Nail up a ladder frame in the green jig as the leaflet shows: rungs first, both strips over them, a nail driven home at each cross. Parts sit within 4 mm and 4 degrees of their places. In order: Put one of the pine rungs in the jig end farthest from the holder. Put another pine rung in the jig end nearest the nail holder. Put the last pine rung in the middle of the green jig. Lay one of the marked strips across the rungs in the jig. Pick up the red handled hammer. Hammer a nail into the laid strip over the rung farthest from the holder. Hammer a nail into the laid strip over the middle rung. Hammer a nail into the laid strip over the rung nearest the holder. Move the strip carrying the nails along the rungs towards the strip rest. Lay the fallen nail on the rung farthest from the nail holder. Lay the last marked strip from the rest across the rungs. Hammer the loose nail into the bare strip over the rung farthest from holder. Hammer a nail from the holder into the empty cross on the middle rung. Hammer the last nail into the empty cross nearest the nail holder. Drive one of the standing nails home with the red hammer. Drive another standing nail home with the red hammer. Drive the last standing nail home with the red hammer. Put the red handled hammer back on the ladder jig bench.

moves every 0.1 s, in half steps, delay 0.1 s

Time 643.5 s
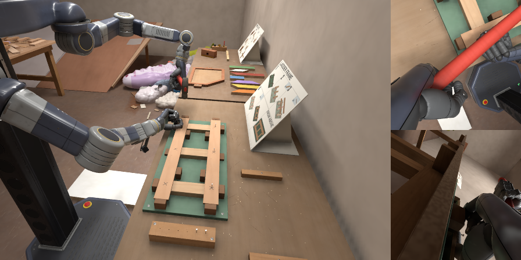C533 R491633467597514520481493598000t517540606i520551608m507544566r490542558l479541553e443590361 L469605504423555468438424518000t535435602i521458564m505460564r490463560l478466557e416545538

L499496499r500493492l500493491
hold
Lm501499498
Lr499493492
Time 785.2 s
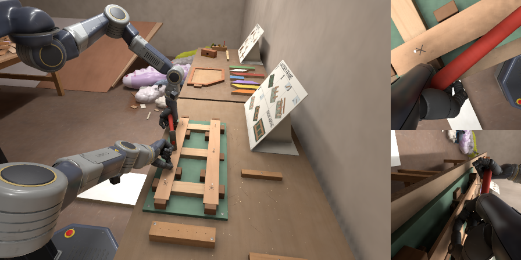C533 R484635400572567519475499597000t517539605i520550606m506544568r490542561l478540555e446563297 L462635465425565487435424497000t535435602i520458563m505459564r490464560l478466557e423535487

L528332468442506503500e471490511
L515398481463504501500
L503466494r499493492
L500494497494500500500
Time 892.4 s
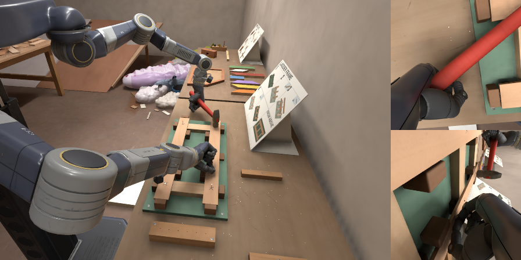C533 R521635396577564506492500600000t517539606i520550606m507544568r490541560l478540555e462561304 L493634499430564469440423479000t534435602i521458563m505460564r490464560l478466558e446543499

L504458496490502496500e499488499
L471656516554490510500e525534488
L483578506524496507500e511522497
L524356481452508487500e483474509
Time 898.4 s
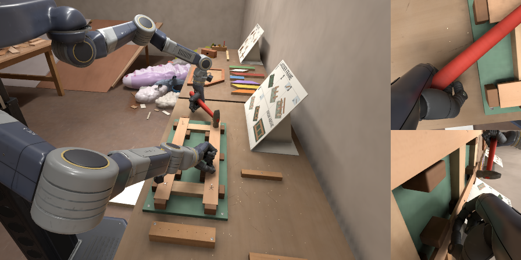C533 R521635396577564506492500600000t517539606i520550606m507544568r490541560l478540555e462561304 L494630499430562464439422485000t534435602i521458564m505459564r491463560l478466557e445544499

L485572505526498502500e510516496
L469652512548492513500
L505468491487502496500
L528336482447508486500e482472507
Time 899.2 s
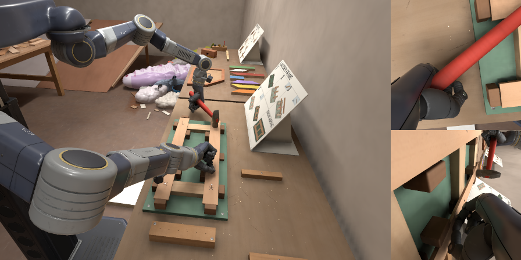C533 R521635396577564506492500600000t517539606i520550606m507544568r490541560l478540555e462561304 L493636499429563468440423480000t534436602i520458563m505460563r490464560l478466558e446544499

L515402490473506491500e492478503
L476618510543494508500e520526491
L473628511540494510500
L514416488469506492500m500499498e490488504
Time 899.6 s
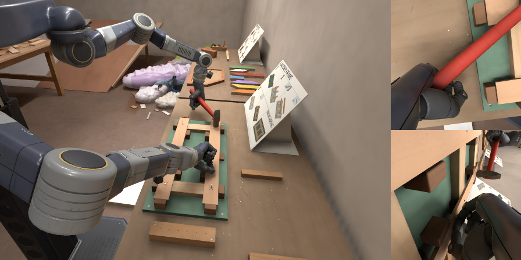C533 R521635396577564506492500600000t517539606i520551606m507544568r490541560l478540555e462561304 L493635499430563468440423480000t534435602i520458563m505460564r490463560l478466558e445543499

L524348484452508487500i501498498r499493493e485474507
L494524500511498500500e506504497
L468662513554492513500e522536488
L494516497501500501500e504506498
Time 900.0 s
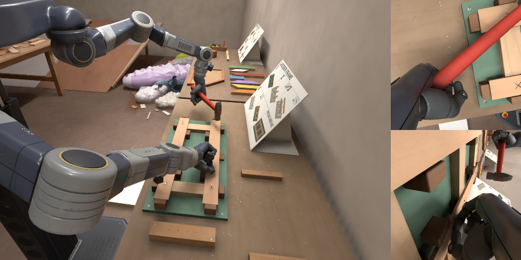C533 R521635396577564506492500600000t517539606i520551607m507544568r490541560l478540555e462561304 L493631499430563466439423483000t534435602i521458564m505460564r490463560l478466557e444542500

L528334480443510484500e483474509
L508438494484504493500i500499497e494488503
L472648515551492510500i499500496e525534488
L480596506528496508500e515522493
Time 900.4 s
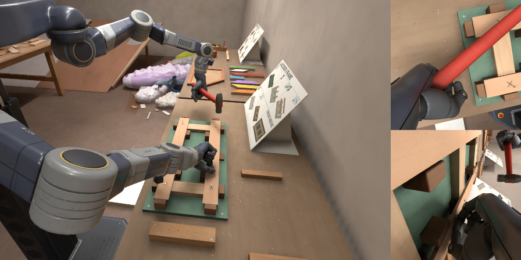C533 R521635396577564506492500600000t517539606i520551607m507544568r490541560l478540555e462561304 L495626499431563463437423487000t534435602i521458564m505460564r490463560l478466557e443540500

L524374481456508488500l499493490e486480506
L518370487460506490500r499493493e486476506
L485572505527496504500e511514494
L471650513548492513500e521538490
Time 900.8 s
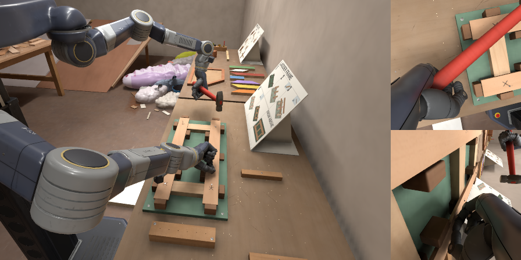C533 R521635396577564506492500600000t517539606i520551607m507544568r490541560l478540555e462561304 L496621498432561460436424492000t534435602i520458563m505460564r490463560l478466557e443540500

L504466493484504496500e497500503
L527336484446510484500l500493490e485470507
L503480497497502497500i500499497e500494497
L469662515554490513500e527538487
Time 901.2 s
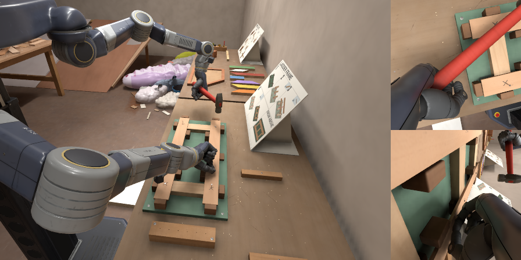C533 R521635396577564506492500600000t517539606i520550606m507544568r490541560l478540555e462561304 L497617498432561458435424496000t534435602i520458563m505460564r490463560l478466557e443541500

L487558502517498505500e510514496
L528344480447510486500e485474507
L514400488470506491500e490480504
L476616510540494508500e517526491
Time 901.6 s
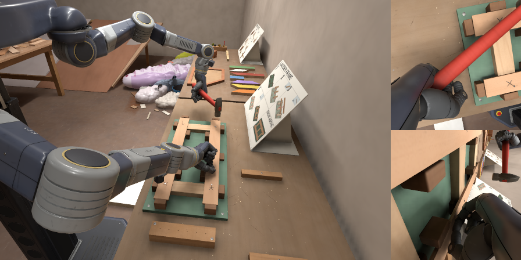C533 R521635396577564506492500600000t517539606i520550606m507544568r490541560l478540555e462561304 L497617497432560458435424497000t534435602i520458564m505460564r490463560l478466557e444541500

L473628511540492510500
L515418487470506491500i501499497
L524348484452508487500m501499498e486472506
L494524500511498500500r499493492e511500494
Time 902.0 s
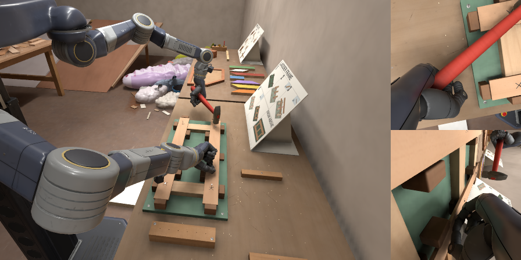C533 R521635396576564506492500600000t517539605i520550606m507544568r490541560l478540555e462561304 L496621498432561459436424494000t534435602i521458564m505460564r490463560l478466557e444543500

L471660513554492513500e528534485
L494514497501500501500m500499498e506508500
L528332480443510484500e482474510
L508438494484504493500e494488503
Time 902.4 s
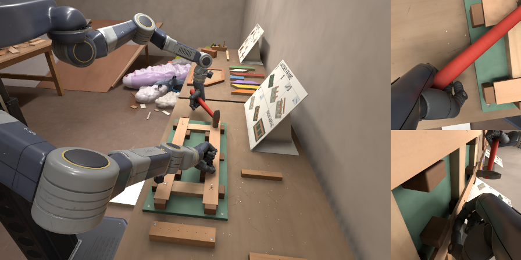C533 R521635396576564506492500600000t517539605i520550606m507544568r490541560l478540555e462561304 L495625498431561461437423490000t534435602i521457564m506460564r490463560l478466557e445543500

L472648515551492510500i499499496m499499498e522534488
L480596506528494508500e514524494
L522372483456508488500e486476506
L529302481437512484500i500499497r500493493e489470503
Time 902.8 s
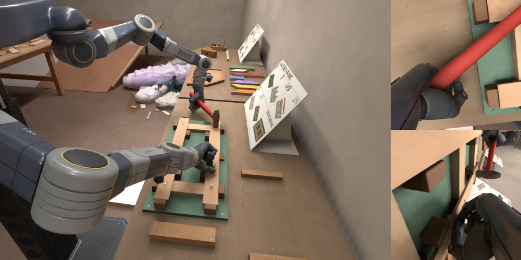C533 R521635396577564506492500600000t517539606i520550606m507544568r490541560l478540555e462561304 L494630499431562464438423485000t534435602i520458564m505460564r490463560l478466557e445544499

L515382484460508487500
L501470493
hold
hold
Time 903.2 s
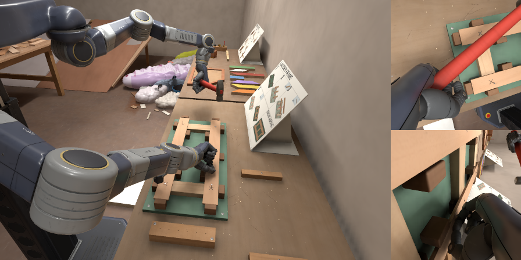C533 R521635396577564506492500600000t517539606i520550606m507544568r490541560l478540555e462561304 L498609496432556453434425506000t534435602i520458564m505460564r490463560l478466557e444540500

hold
L479612510544492509500m500499499e500510500
L464704521578486517500e518522490
L484554502523496502500e501496499
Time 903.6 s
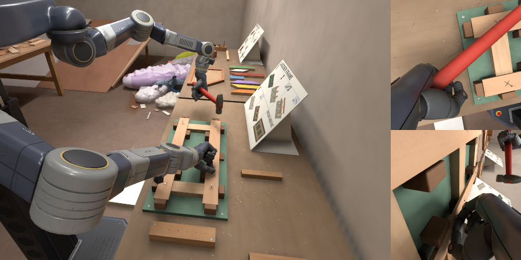C533 R521635396577564506492500600000t517539606i520551606m507544568r490541560l478540555e462561304 L494626498430561464439422486000t534435602i520458564m505460564r490463560l478466557e444540500

L524350481454508484500e478466509
L507440496486502492500i501499497r499493492l500493490e489488506
L471648516550492509500e527538489
L479598508528496508500m501499498e514524494
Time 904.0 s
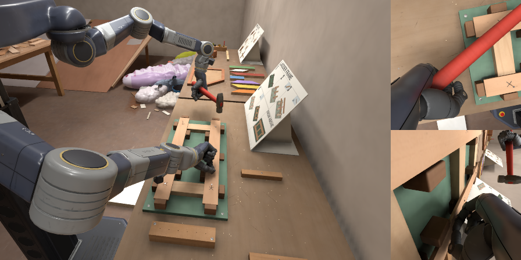C533 R521635396577564506492500600000t517539606i520551607m507544568r490541560l478540555e462561304 L495624498431563464438423484000t534435602i521458563m505459564r490463560l478466557e443538500

Rt501502500 L522374483456508488500e482476507
L520372488462508488500
L486572506526496502500m500500498e514518494
L471650513547492512500i499499497e525536488
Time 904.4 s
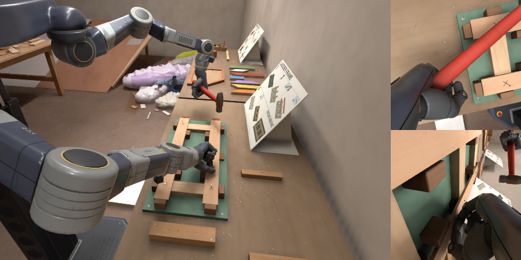C533 R521635396577564506492500600000t517539606i520551607m507544568r490541560l478540555e462561304 L496620498432562462436424489000t534435602i521458563m506460564r490463560l478466557e443538500

L504468493487504496500e496498504
Rt500502499 L525336482447510486500r499493493e479470510
L501478499497500497500m499499498l500493491e501494499
L471662516554490513500e532540484
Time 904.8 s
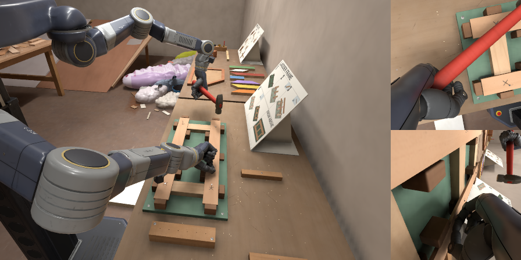C533 R521635396577564506492500600000t517539606i520551606m507544568r490541560l478540555e462561304 L497616497432561460435424493000t534435602i520458563m506460564r490463560l478466557e443538500

L487558502517498505500e508518497
L528342480446510484500e476472510
L514400491470506491500e487480505
L478616512541494506500i501499497e524524490
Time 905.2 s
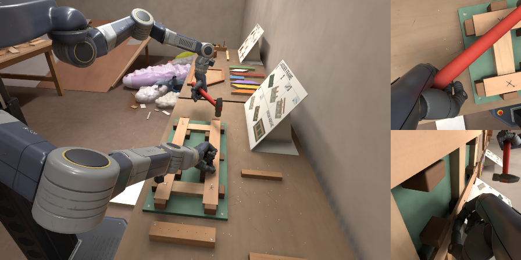C533 R521635396577564506492500600000t517539606i520550606m507544568r490541560l478540555e462561304 L497615497432561459435424494000t534435602i520458563m505460564r490463560l478466558e444539500

L473628511541494512500e524530490
L514416488470506494500e486490506
L522348485452508487500i500498498l500493490e480472509
Rt501502499 L494524500510498498500m501499499e507500496
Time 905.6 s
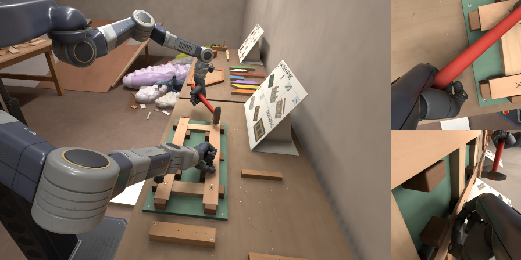C533 R521635396576564506492500600000t517539606i520550606m507544568r490541560l478540555e462561304 L496619498431561461437423491000t534435602i521458564m505460564r490463560l478466558e444540499

L471660513553492512500
L497514497501500501500
L528334480445510486500m500498499e475470509
L507438496484504493500m500499498e494480500
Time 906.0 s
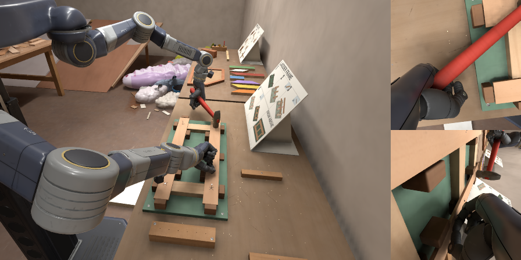C533 R521635396576564506492500600000t517539606i520550606m507544568r490541560l478540555e462561304 L495624498431562463438423486000t534435602i521457565m506459564r490463560l478466557e445542499

L473648513551492510500i500500496e528534485
L480596506528494508500e515528495
L522372483454508487500e479478510
L517370488460508490500e483472506
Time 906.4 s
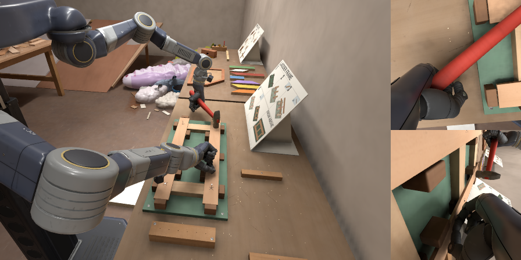C533 R521635396576564506492500600000t517539606i520550606m507544568r490541560l478540555e462561304 L494629498430563465439423482000t534435602i521458564m506459564r490463560l478466558e446542499

L486572503527496504500m499499498e515516493
L472650512548492513500m499499498l499493490e529538487
L506466494484504496500e496496502
L527334484446510484500e476468510
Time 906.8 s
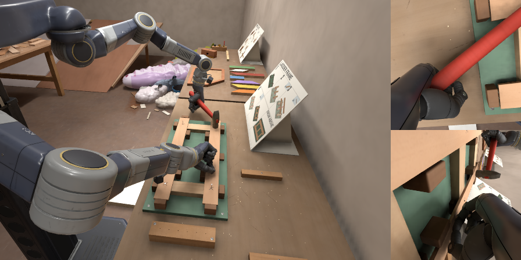C533 R521635396577564506492500600000t517539606i520550606m507544568r490541560l478540555e462561304 L493633498429563468440423479000t534436602i521458563m505459564r490464560l478466558e446542498

Rt500502499 L501478496497500497500e496492499
L469660515554490513500l500493490e531540485
L487558502516498504500e511516497
L528344480447510486500e479474510
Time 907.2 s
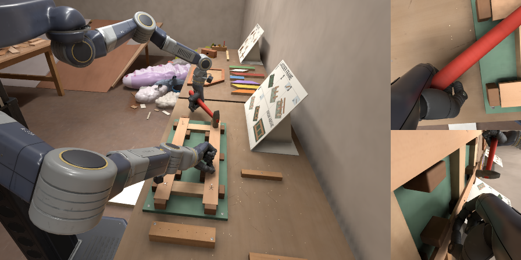C533 R521635396577564506492500600000t517539606i520551606m507544568r490541560l478540555e462561304 L493636499429564469441423476000t534436602i521458563m505460564r490464560l478466558e446542498

L514400491472506492500m501500498e487482505
L478616512541494506500e520528491
L476626510540494510500e521530490
L514414486469506492500e490482504
